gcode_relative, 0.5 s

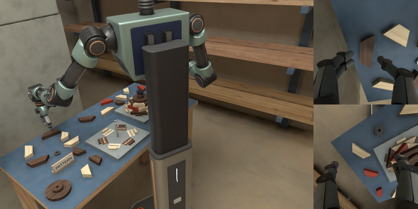R 377 -300 183, 0 0 -100, 0 100 0, 126, tips 0 -75 146, 12 74 147, -12 74 147. L 467 520 70, -1 -1 -100, -98 -18 1, 55, tips 0 36 146, 12 -35 146, -12 -35 146. Base. Camera -936 446 883, 78 -37 -50, -45 -89 -6

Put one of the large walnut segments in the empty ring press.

T2 G91 G1 X-2.4 Y6.2 Z-3.1 A0.2 B-0.3 C-0.5 S55.2
